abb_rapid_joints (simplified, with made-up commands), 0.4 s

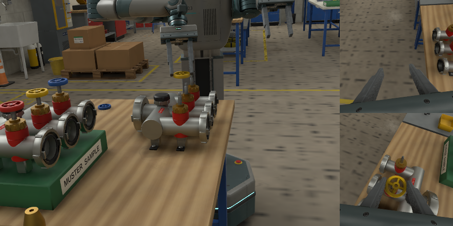R joints 97 27 -93 100 -118 77 72, 749 -81 225, 59 5 -81, 9 -100 0, 56. L joints 122 58 -104 133 74 -79 -102, 584 278 312, 61 1 -79, 3 -100 0, 70. Torso joints 690. Base. Camera 1989 -26 513, -94 -8 -33, -6 100 -6
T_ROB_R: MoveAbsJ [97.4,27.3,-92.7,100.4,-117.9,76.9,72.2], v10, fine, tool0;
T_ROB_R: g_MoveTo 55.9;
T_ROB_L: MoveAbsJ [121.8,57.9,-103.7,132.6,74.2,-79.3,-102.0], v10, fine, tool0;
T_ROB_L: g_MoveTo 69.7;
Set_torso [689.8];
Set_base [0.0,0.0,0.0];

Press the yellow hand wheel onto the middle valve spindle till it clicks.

T_ROB_R: MoveAbsJ [96.1,25.4,-93.0,98.9,-120.0,76.0,72.8], v60, fine, tool0;
T_ROB_R: g_MoveTo 45.9;
T_ROB_L: MoveAbsJ [121.8,57.9,-103.7,132.7,74.2,-79.3,-102.0], v10, fine, tool0;
